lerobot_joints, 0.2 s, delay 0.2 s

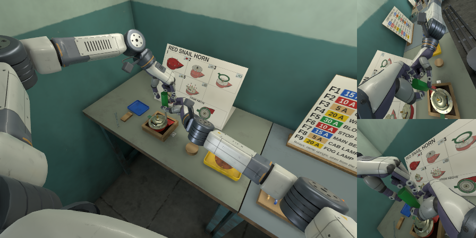R joints 53 -1 -80 73 -7 -25 141, 569 288 164, 4 95 -31, 100 -4 0, 11, tips 15 29 124, 15 64 126, 7 45 63, -10 42 56, -22 42 51. L joints 98 58 -108 83 129 -60 -64, 570 292 206, -1 1 -100, -24 97 1, 24, tips 15 -20 124, 15 -74 125, 6 -43 74, -10 -40 66, -21 -39 59. Torso joints 774. Base. Head 24 48. Camera 122 32 644, 61 27 -74, 41 -91 0
{"right_j1.pos": 52.8, "right_j2.pos": -1.5, "right_j3.pos": -79.9, "right_j4.pos": 73.1, "right_j5.pos": -7.2, "right_j6.pos": -25.5, "right_j7.pos": 140.8, "right_grip.pos": 11, "right_thumb_x.pos": 15.1, "right_thumb_y.pos": 28.8, "right_thumb_z.pos": 124.1, "right_index_x.pos": 15.4, "right_index_y.pos": 64.5, "right_index_z.pos": 125.6, "right_middle_x.pos": 6.8, "right_middle_y.pos": 45.1, "right_middle_z.pos": 62.9, "right_ring_x.pos": -10.1, "right_ring_y.pos": 42.4, "right_ring_z.pos": 56.1, "right_little_x.pos": -21.9, "right_little_y.pos": 41.7, "right_little_z.pos": 51.1, "left_j1.pos": 98.4, "left_j2.pos": 58.0, "left_j3.pos": -108.1, "left_j4.pos": 83.1, "left_j5.pos": 128.7, "left_j6.pos": -60.3, "left_j7.pos": -64.0, "left_grip.pos": 25, "left_thumb_x.pos": 15.4, "left_thumb_y.pos": -19.5, "left_thumb_z.pos": 124.3, "left_index_x.pos": 15.4, "left_index_y.pos": -74.1, "left_index_z.pos": 125.4, "left_middle_x.pos": 6.4, "left_middle_y.pos": -43.1, "left_middle_z.pos": 73.7, "left_ring_x.pos": -9.9, "left_ring_y.pos": -40.2, "left_ring_z.pos": 65.9, "left_little_x.pos": -21.5, "left_little_y.pos": -38.7, "left_little_z.pos": 59.4, "t1.pos": 774.3, "forward.pos": 0.0, "left.pos": 0.0, "turn_left.pos": 0.0, "pan.pos": 24.0, "tilt.pos": 48.0}

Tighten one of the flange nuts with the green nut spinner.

{"right_j1.pos": 52.5, "right_j2.pos": -1.6, "right_j3.pos": -79.8, "right_j4.pos": 72.8, "right_j5.pos": -7.6, "right_j6.pos": -25.2, "right_j7.pos": 140.9, "right_grip.pos": 0, "right_thumb_x.pos": 16.1, "right_thumb_y.pos": 42.2, "right_thumb_z.pos": 120.4, "right_index_x.pos": 17.4, "right_index_y.pos": 50.5, "right_index_z.pos": 121.7, "right_middle_x.pos": 6.8, "right_middle_y.pos": 45.1, "right_middle_z.pos": 62.8, "right_ring_x.pos": -10.6, "right_ring_y.pos": 42.9, "right_ring_z.pos": 55.5, "right_little_x.pos": -21.5, "right_little_y.pos": 41.6, "right_little_z.pos": 51.2, "left_j1.pos": 110.9, "left_j2.pos": 63.3, "left_j3.pos": -123.4, "left_j4.pos": 100.3, "left_j5.pos": 102.7, "left_j6.pos": -37.7, "left_j7.pos": -9.7, "left_grip.pos": 25, "left_thumb_x.pos": 15.4, "left_thumb_y.pos": -19.6, "left_thumb_z.pos": 124.3, "left_index_x.pos": 15.4, "left_index_y.pos": -74.1, "left_index_z.pos": 125.3, "left_middle_x.pos": 6.3, "left_middle_y.pos": -43.1, "left_middle_z.pos": 73.8, "left_ring_x.pos": -9.9, "left_ring_y.pos": -40.2, "left_ring_z.pos": 65.0, "left_little_x.pos": -21.2, "left_little_y.pos": -39.5, "left_little_z.pos": 58.7, "t1.pos": 776.5, "forward.pos": 0.0, "left.pos": 0.0, "turn_left.pos": 0.0, "pan.pos": 23.9, "tilt.pos": 48.0}
